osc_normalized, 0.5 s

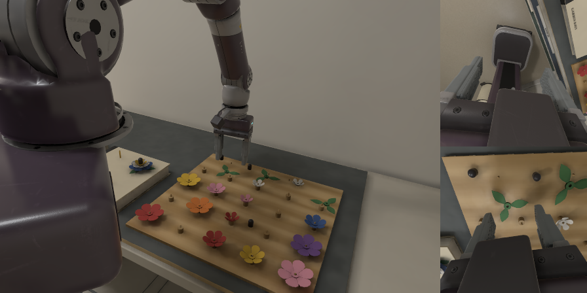R 376 -545 73, -1 1 -100, -67 -74 0, 64. L 349 29 276, 0 0 -100, 0 -100 0, 94. Base. Camera -285 -218 469, 82 -36 -44, -39 -92 4

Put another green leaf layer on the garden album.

[0.004, 0.000, -0.197, 0.000, 0.000, 0.000, -0.37, 0.000, 0.000, 0.000, 0.000, 0.000, 0.000, -1.00, 0.000, 0.000, 0.000]
